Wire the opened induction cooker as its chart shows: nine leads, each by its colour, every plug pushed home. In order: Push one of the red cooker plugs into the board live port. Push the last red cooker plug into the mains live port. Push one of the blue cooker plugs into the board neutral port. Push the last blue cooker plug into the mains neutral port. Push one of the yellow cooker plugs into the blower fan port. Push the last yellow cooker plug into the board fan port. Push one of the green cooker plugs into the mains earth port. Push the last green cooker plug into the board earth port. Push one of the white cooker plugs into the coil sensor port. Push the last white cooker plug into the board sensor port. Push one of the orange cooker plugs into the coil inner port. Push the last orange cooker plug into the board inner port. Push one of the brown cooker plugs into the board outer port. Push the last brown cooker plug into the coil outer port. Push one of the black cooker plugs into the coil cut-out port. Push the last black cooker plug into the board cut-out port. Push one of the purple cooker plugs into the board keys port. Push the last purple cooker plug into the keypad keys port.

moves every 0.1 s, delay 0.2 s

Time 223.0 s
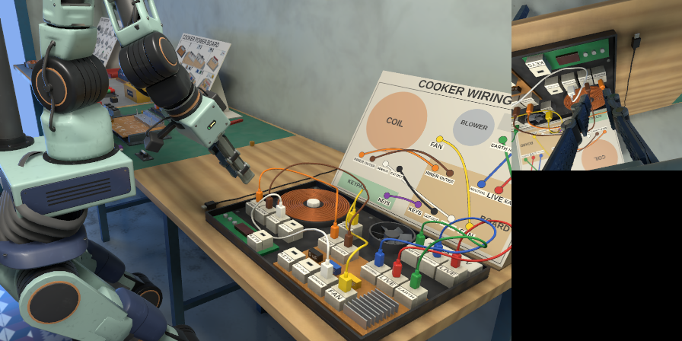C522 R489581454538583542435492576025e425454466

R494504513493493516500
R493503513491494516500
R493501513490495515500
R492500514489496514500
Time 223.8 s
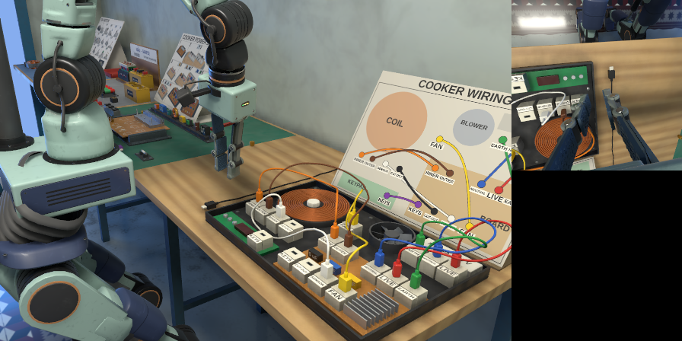C522 R483582465491598518430480569025e428455473

R489496514486502512500
R491497513486503512500
R494498513486502512500
R496500513486502512500
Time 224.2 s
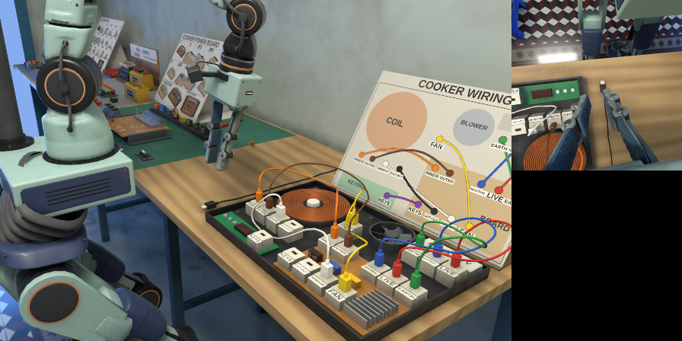C522 R478580471473596498435483574025e432456477

R498501512486502512500
R500502511486501512500
R503504510485501512500
R505506509485502512500
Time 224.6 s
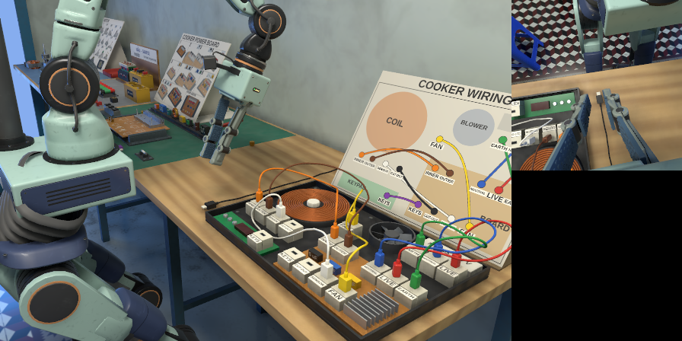C522 R477580476457587478439489579025e444461485

R505511508486502511500
R504516507488501510500
R502522505490501508500
R501525502493501505500
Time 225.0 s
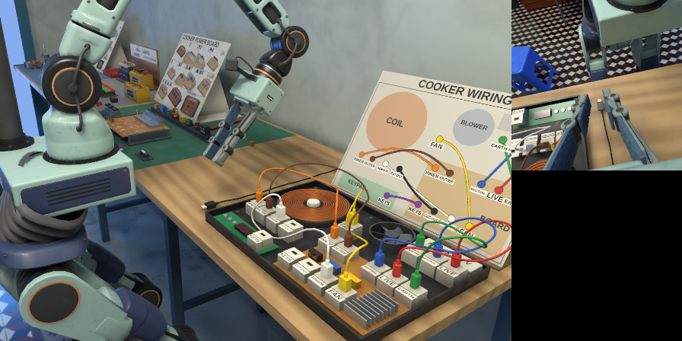C522 R479584480442572462442497582025e460472496

R499521500496501503500
R498515499
R499508500
hold
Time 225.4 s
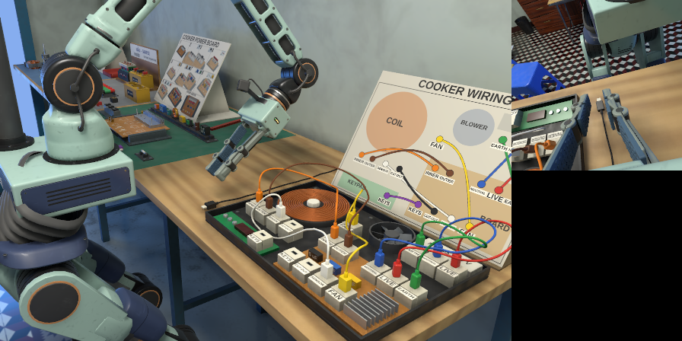C522 R479593481436563456444501583025e469481501

hold
hold
R498506497
R497513495500499500500
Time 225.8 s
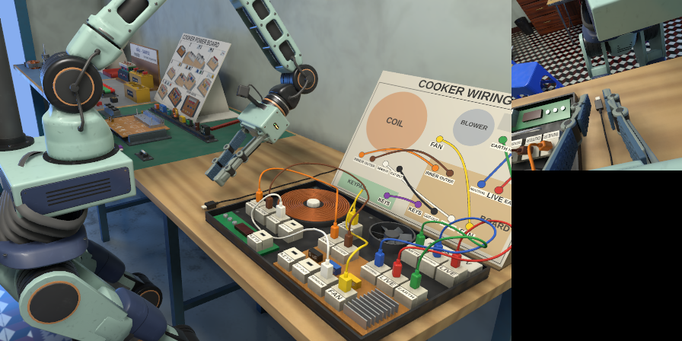C522 R479594481437564456443500582025e469481502

R497518494
R497520496
R498519497
R499515498
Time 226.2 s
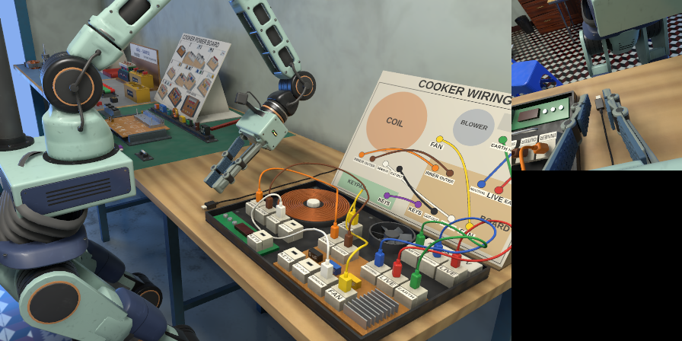C522 R477600479437564456443500582025e472484502

R500511499
R500507500
R500503501
R500501500
